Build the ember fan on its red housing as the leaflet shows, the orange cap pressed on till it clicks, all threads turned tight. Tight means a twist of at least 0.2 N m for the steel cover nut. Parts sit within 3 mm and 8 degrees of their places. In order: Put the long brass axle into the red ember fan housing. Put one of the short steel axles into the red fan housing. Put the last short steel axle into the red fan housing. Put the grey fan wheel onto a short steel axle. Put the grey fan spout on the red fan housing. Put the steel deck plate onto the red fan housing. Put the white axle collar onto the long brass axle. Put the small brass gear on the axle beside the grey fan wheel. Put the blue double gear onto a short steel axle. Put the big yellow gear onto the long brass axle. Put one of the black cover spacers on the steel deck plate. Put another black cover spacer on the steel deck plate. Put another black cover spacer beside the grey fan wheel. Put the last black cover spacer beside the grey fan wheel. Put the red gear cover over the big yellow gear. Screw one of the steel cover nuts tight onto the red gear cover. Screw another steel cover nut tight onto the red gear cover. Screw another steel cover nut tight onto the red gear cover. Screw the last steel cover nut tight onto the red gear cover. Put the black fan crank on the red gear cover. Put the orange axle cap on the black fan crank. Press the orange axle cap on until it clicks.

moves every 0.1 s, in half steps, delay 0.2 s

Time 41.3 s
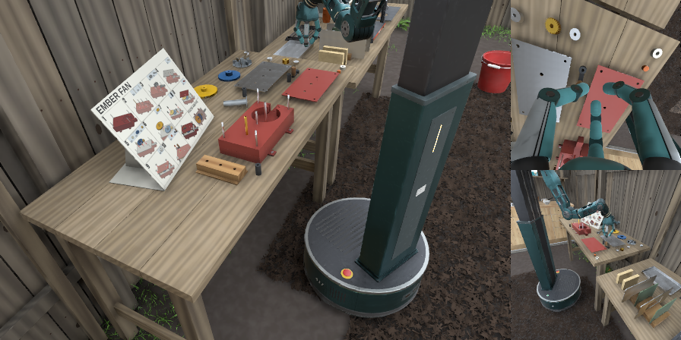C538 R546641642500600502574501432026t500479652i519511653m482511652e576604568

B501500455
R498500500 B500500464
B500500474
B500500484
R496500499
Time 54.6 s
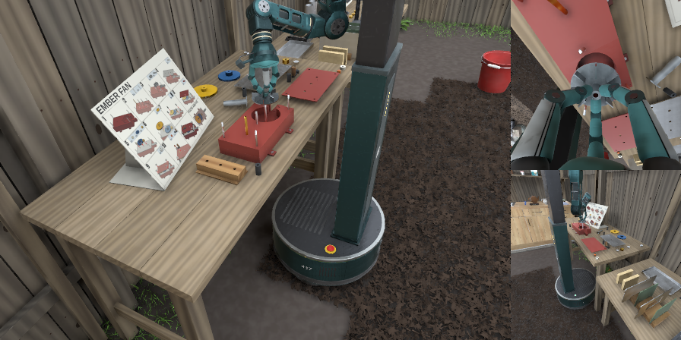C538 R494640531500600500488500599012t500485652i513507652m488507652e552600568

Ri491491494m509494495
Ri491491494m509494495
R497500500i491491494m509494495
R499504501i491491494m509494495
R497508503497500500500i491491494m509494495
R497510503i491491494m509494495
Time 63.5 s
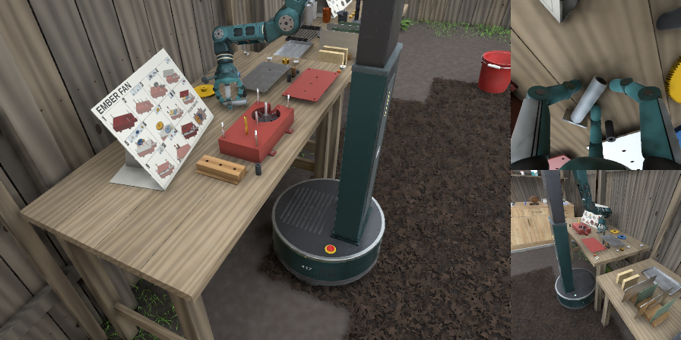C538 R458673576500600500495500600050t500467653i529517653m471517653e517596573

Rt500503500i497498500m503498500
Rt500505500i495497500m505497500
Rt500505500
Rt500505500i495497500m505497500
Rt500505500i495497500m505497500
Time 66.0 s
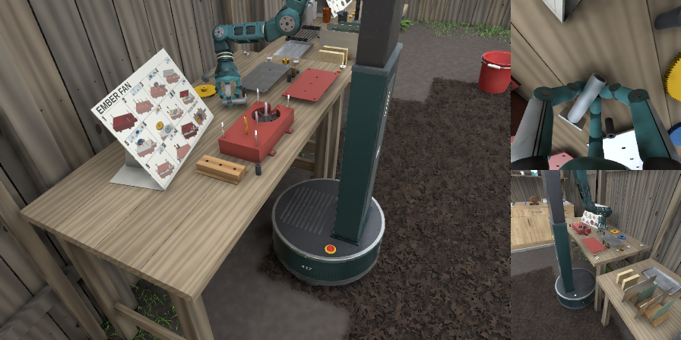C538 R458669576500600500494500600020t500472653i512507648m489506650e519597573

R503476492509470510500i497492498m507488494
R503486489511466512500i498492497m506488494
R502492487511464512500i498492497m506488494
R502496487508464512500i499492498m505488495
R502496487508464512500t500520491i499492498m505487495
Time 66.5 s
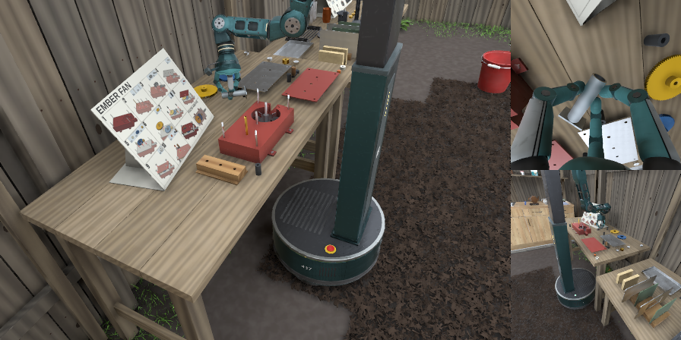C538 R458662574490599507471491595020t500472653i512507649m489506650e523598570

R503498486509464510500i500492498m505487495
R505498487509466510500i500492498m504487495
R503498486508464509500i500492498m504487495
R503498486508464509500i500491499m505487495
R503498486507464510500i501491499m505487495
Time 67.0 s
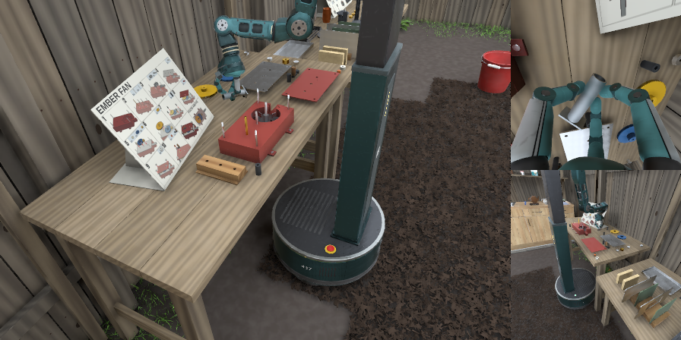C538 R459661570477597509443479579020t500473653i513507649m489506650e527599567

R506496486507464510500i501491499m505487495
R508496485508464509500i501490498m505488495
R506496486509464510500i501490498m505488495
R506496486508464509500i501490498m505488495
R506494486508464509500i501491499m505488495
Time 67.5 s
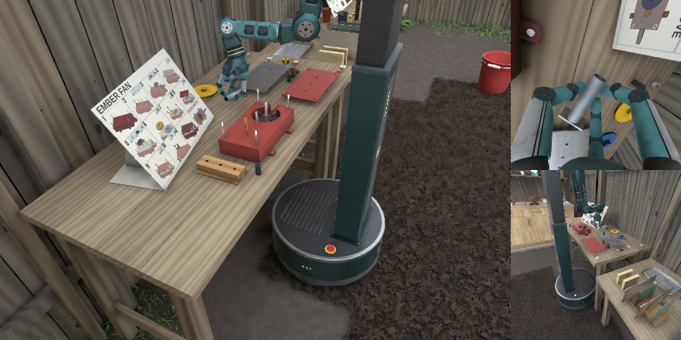C538 R460660566466594507422468554020t500473653i513507649m489506650e532600566

R506492486508462509500i501491499m505488495
R508492485508464509500i501491499m505488495
R508490485508464509500i501490498m505488495
R508490485508464509500i501490498m505488495
R508488485510464507500i501490498m505488495
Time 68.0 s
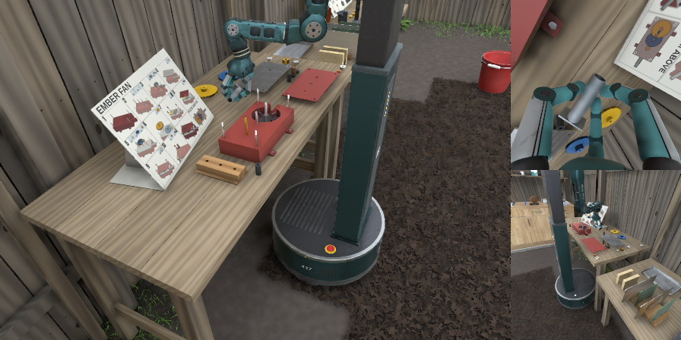C538 R461658562457590500412458523020t500473653i513508649m489506650e537600565

R508486485510464507500i501490499m505488495
R509484483510462507500i501491499m505488495
R509482483510462507500i501490499m505488495
R512480484510464507500i501490498m505488495
R513480485510464507500i501490498m505488495
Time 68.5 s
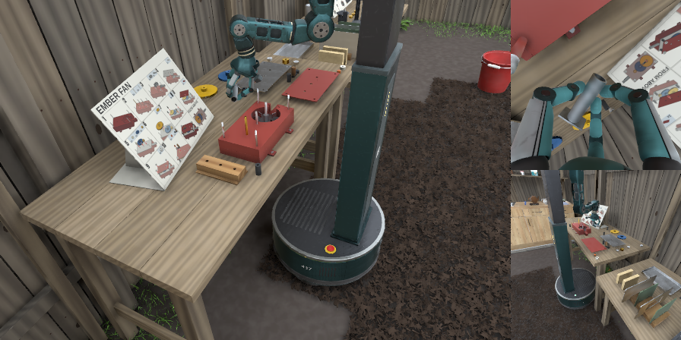C538 R463654558452587492414451489020t500473653i513508649m489506650e542600565

R512480484510464507500i501490498m504488495
R514480482508464506500i501490499m505488495
R515478481508464506500i501490499m505488495
R516478482511464506500i501490499m505488496
R519478482511464506500i501490498m505488495
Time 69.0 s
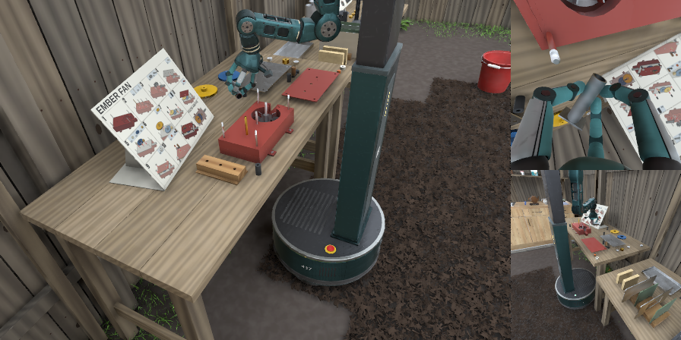C538 R467649553450585482426448457020t500473653i513508649m489506650e547600566

R521478484511462506500i501490498m505488495
R522480483510462505500i501490498m505488495
R522482483510464505500i501490499m505488495
R523484481510464505500i501490499m505488495
R525486483510464505500i501490499m505488495
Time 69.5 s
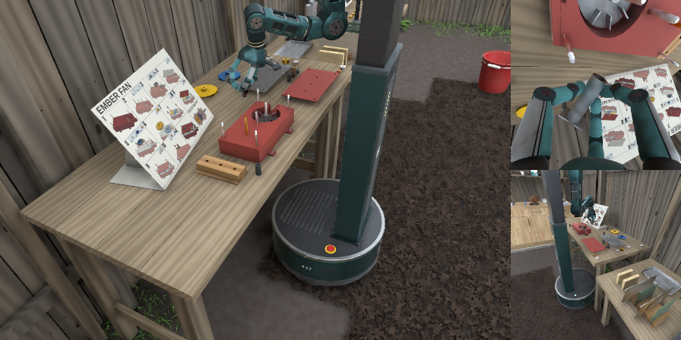C538 R472643548454585474448450430020t500473653i513507649m489507650e552600568

R526486484510462505500i501490498m505488495
R529490484511462503500i501490498m505488495
R530492483511462503500i501490498m505488495
R530494486508464503500i501490498m505488495
R530494489508464503500i501490498m505488495
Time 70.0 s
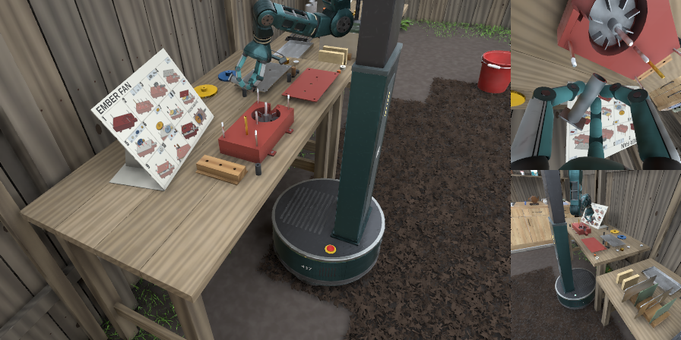C538 R479640543461586467477457413020t500473653i513507649m489507650e558599571

R530496489510464502500i501490498m505488495
R532500490510462502500i501490499m505488495
R530500494510466502500i501490499m505488495
R519500497507478502500i501490499m505488495
Ri501490498m505488495
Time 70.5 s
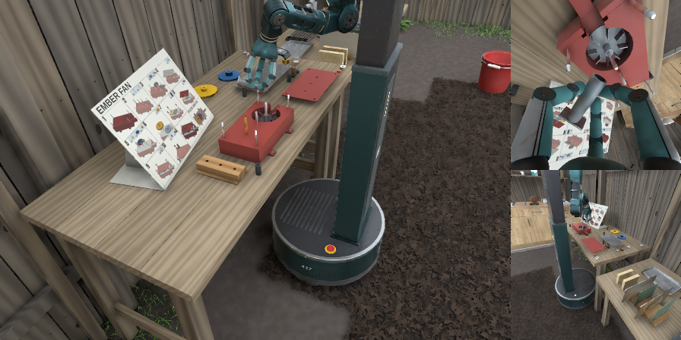C538 R488639540471588463509465407020t500473653i513508649m489507650e563597576

R500500500i501490498m505488495
Ri501490498m505488495
R500500500500498500500i501490498m505488495
R511502500506486500500i501490498m505488495
R525502501511472500500i501490499m505488495
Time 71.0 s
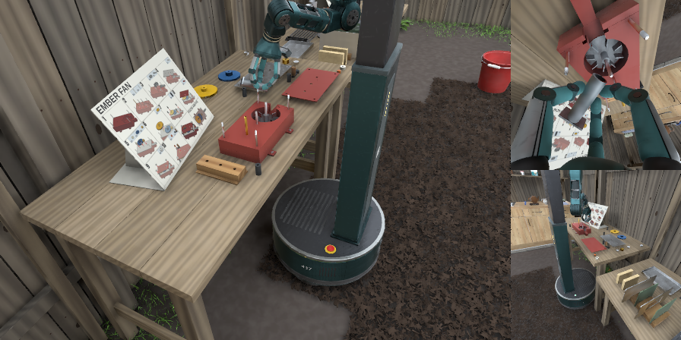C538 R490639540473589464515467407020t500473653i513507649m489507650e563597577

R531504504513464499500i501490499m505488495
R532506508513464499500i501490499m505488495
R529508511514464501500i501490498m505488495
R528508515516464499500i501490498m505488495
R525508518516464499500i501490498m505488495
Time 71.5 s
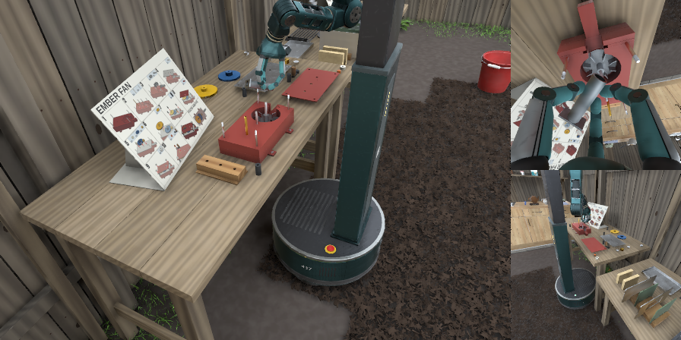C538 R497641541483593467540476412020t500473653i513508649m489507650e567595582

R525508521517466498500i501490498m505488495
R524508524518466499500i501490499m505488495
R523510528518468499500i501490499m505488495
R520512531520468498500i501490499m505488495
R518512532520468498500i501490498m505488495
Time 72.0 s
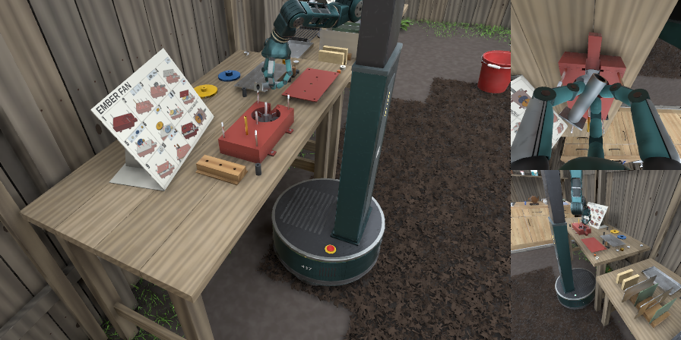C538 R503643547493597478567488426020t500473653i513508649m489507650e571592588

R518516532521468497500i501490498m505488495
R517522533521470497500i501490498m505488495
R513532529517474498500i501490498m505488495
R512538522513480499500i501490498m505488495
R507536513507490499500i501490499m505488495
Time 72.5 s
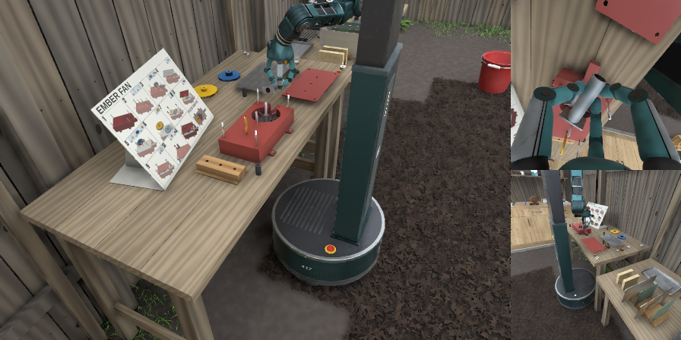C538 R508648556499600496585498447020t500473653i513507649m489507650e575589592

R503528506i501490499m505488495
R500516500i501490499m505488495
Ri501490498m505488495
Ri501490498m505488495
Ri501490498m505488495
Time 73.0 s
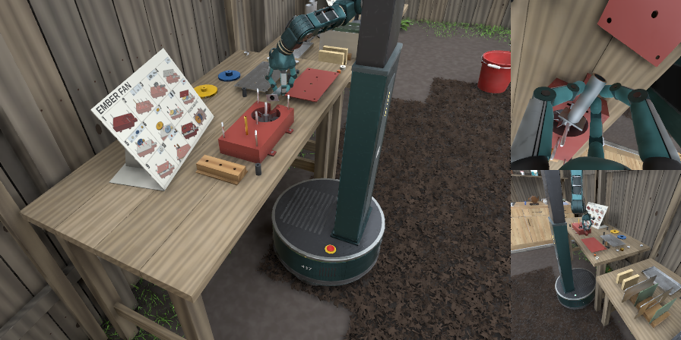C538 R510655559500600500588500453020t500473653i513507649m489507650e575589592

R500500500i501490498m505488495
R500500500501500501500i501490498m505488495
R501500499504498504500i501490499m505488495
R503502497508498506500i501490499m505488495
R503506497511498509500i501490499m505488495
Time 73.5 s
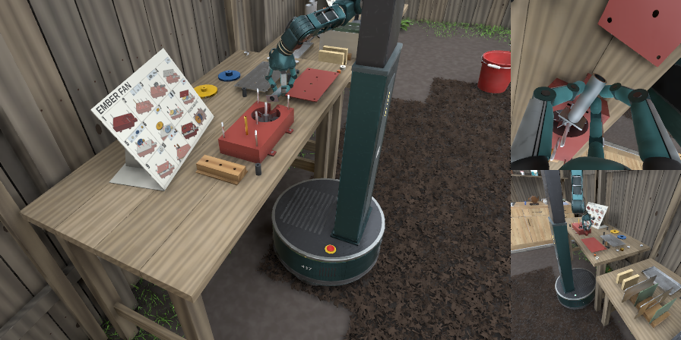C538 R510655558499600501588502453020t500473653i513507649m489507650e574589594

R503510494512498510500i501490498m505488495
R503512494512498510500i501490498m505488495
R502510496511498509500i501490498m505488495
R500506497507500505500i501490498m505488495
R500502497503500503500i501490499m505488495
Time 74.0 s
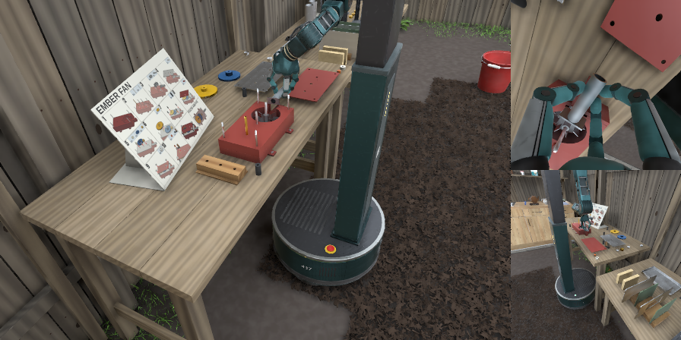C538 R510657558490599512588514456020t500473653i513507649m489507650e560590601

Ri501490499m505488495
Ri501490499m505488495
Ri501490498m505488495
Ri501490498m505488495
R500500500501500501500i501490498m505488495
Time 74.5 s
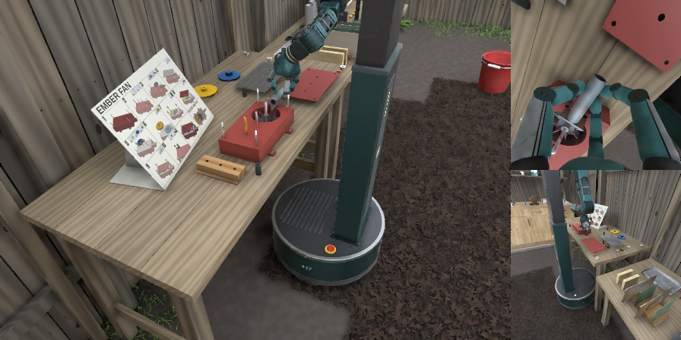C538 R510658558489599513588516456020t500473653i513507649m489507650e559591601

R500502500503500506500i501490498m505488495
R500502500503502506500i501490498m505488495
R500502500501502507500i501490499m505488495
Ri501490499m505488495
Ri501490499m505488495
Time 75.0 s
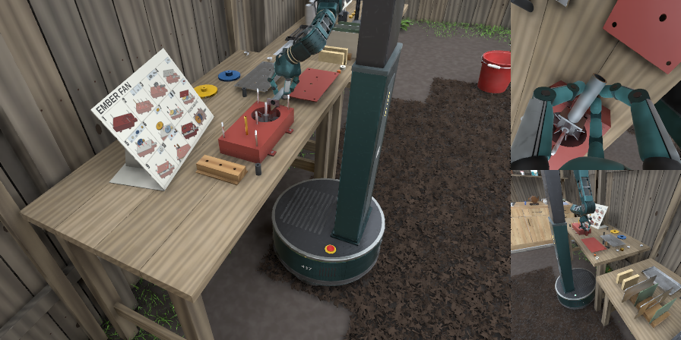C538 R510658558485598515587520455020t500473653i513507649m489507650e555591602

Ri501490498m505488495
Ri501490498m505488495
Ri501490498m505488495
R503500500501500501500i501490498m505488495
R504502502503498503500i501490498m505488495
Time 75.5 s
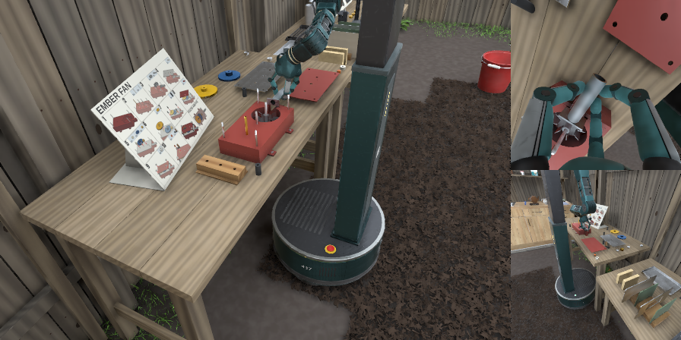C538 R510658558484598515587521455020t500473653i513507649m489507650e555591602

R501504501i501490499m505488495
R500506500i501490499m505488495
R500504497i501490499m505488495
R499504496i501490498m505488495
Ri501490498m505488495
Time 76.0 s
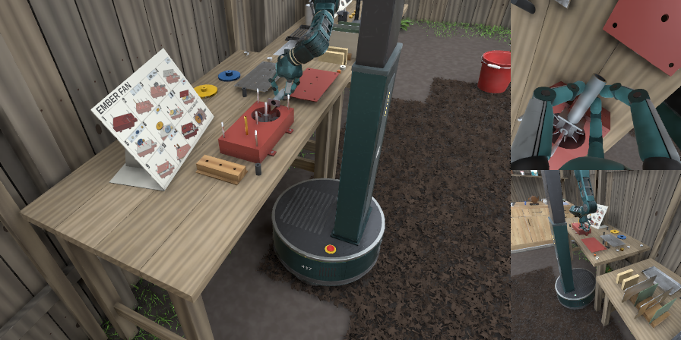C538 R511659558483597516587522456021t500473653i513508650m489507650e553591603

R500504500i501490498m505488495
R501508501i501490498m504488496
R501510501i501490498m504488496
R500510500i501490498m504488496
R500512500i500490498m504488496
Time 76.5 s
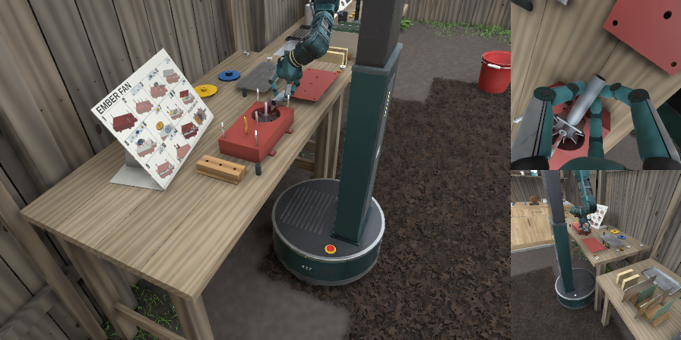C538 R511661558483597515587522456020t500473653i513508649m489506650e552591602

R500512500i500490498m504488496
R500512500i500490498m503489496
R500512500i500489498m503489497
R500512500i500489498m503489497
R500512500i500489497m502489497
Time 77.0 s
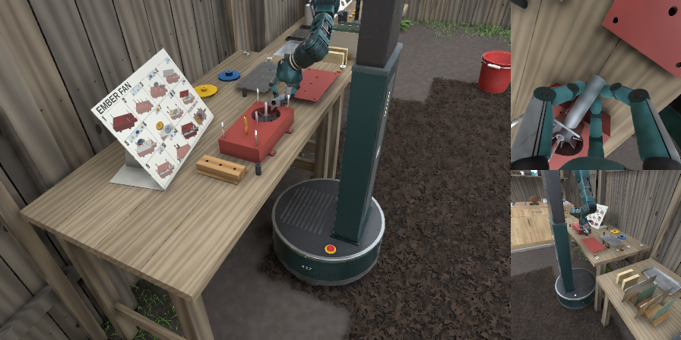C538 R511664558483597515587522456020t500473653i513508649m490506649e552592602

R500512500i500489498m503489497
R500512500i500489498m503489497
R500496500i500489498m502490497
Ri500489498m501490497
Ri500489498m500490497
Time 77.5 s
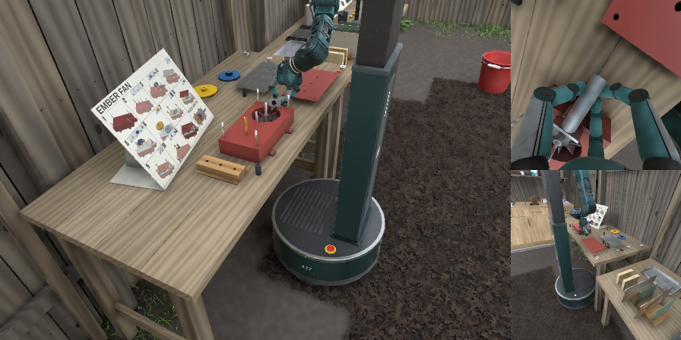C538 R510666558483597516587523456018t500473652i513508649m491505650e552592601

Rt500519491i498488497m501491497
R500500500t500518491i498488496m501491497
Rt500517492i497488496m501491497
R500496500t500511496i501493499m498495500
R500486500i501493499m497495500
R500472500t500513495i500492499m498495500
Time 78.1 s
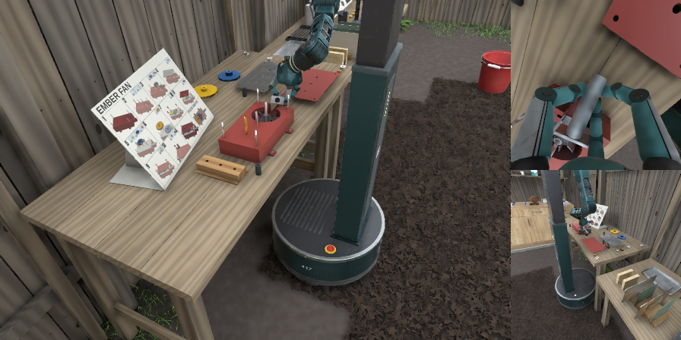C538 R510665558483597516587522456017t500477651i514508649m491505649e552592601

R500452500t500514494i499492499m499494499
R499438496499500499500i499492499m499494499
R496434487493498493500i499492498m499494499
R487444482488496487500t500515493i498491497m500494498
R468466486485496484500t500516492i496490496m502492497
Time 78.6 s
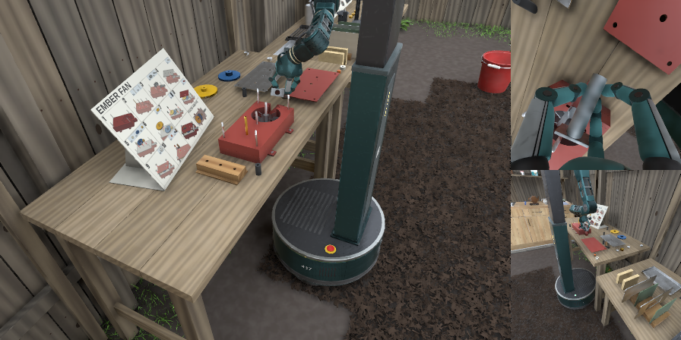C538 R510654557484598515587521456018t500477651i515509650m490506650e555590603

R454484491485494484500t500517491i494489495m503491496
R443472498491496487500t500517492i494488495m503491496
R439442510496500490500t500515493i494488496m503491497
R432446527503506497500t500513494i498490497m499493499
R423484543512512508500t500511496i500492499m497495500
